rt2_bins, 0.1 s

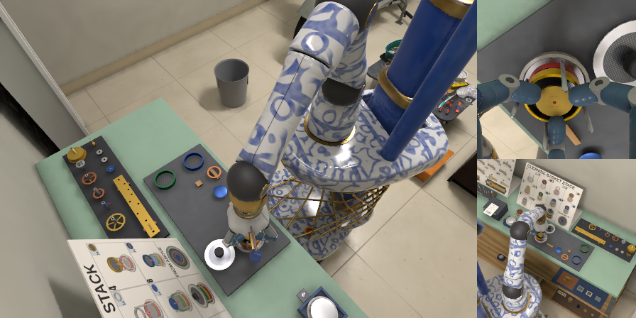R 412 275 42, 0 0 -100, 79 -61 0, 30, tips 0 -24 132, 18 11 132, -20 12 132. Camera 484 521 737, -13 -55 -83, -96 27 -3

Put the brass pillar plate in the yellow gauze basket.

0 128 128 128 128 128 128 207 128 128 128 128 128 128 127 129 129
